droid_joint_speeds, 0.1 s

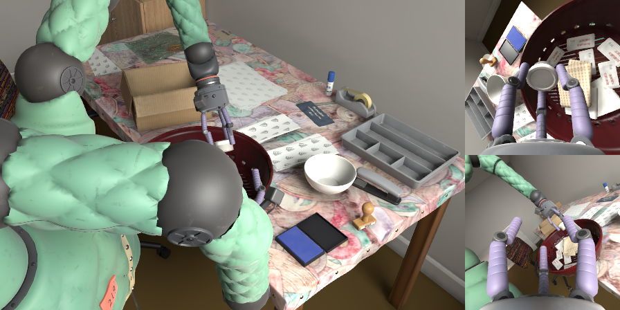R joints -9 53 39 86 85 82 13, 359 203 316, -22 96 19, 96 25 -12, 74. L joints 67 33 0 114 37 43 13, 298 458 198, 35 -52 -78, -90 -42 -12, 52. Torso joints 350. Camera 447 -467 886, -11 78 -61, 99 14 1

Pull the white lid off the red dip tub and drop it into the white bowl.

[-0.45, 0.76, -0.23, -0.74, -0.06, 0.25, 0.27, 0.29, 0.33, 0.00, 0.02, 0.01, 0.22, 0.59, -0.16, 0.58, 0.000]
